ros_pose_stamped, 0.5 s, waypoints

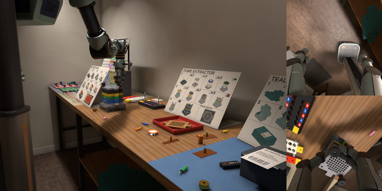R 573 -284 178, 0 0 -100, -97 25 0, 22, tips 0 -20 145, 12 19 147, -12 19 147. L 367 309 221, 0 0 -100, 0 -100 0, 126, tips 0 75 145, 12 -74 147, -12 -74 147. Base. Camera -797 -615 350, 97 13 -18, 14 -99 0
right_pose: {position: {x: 0.5735, y: -0.2841, z: 0.1782}, orientation: {x: 0.611, y: -0.792, z: -0.001, w: 0.002}}
right_gripper: {position: 0.0219}
right_thumb: {thumb_x: 0.0000, thumb_y: -0.0201, thumb_z: 0.1451}
right_index: {index_x: 0.0115, index_y: 0.0188, index_z: 0.1466}
right_middle: {middle_x: -0.0115, middle_y: 0.0190, middle_z: 0.1467}
left_pose: {position: {x: 0.3672, y: 0.3089, z: 0.2215}, orientation: {x: 1.000, y: 0.000, z: -0.001, w: 0.001}}
left_gripper: {position: 0.1261}
left_thumb: {thumb_x: 0.0000, thumb_y: 0.0751, thumb_z: 0.1454}
left_index: {index_x: 0.0115, index_y: -0.0741, index_z: 0.1465}
left_middle: {middle_x: -0.0115, middle_y: -0.0741, middle_z: 0.1465}
base: {forward: 0.0000, left: 0.0000, turn_left: 0.000}

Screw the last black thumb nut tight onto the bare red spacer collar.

right_pose: {position: {x: 0.5729, y: -0.2858, z: 0.1784}, orientation: {x: 0.179, y: -0.984, z: -0.001, w: -0.002}}
right_gripper: {position: 0.0027}
right_thumb: {thumb_x: 0.0000, thumb_y: -0.0105, thumb_z: 0.1426}
right_index: {index_x: 0.0115, index_y: 0.0109, index_z: 0.1440}
right_middle: {middle_x: -0.0115, middle_y: 0.0092, middle_z: 0.1440}
left_pose: {position: {x: 0.3672, y: 0.3090, z: 0.2215}, orientation: {x: 1.000, y: 0.000, z: -0.001, w: 0.000}}
base: {forward: 0.0000, left: 0.0002, turn_left: 0.000}
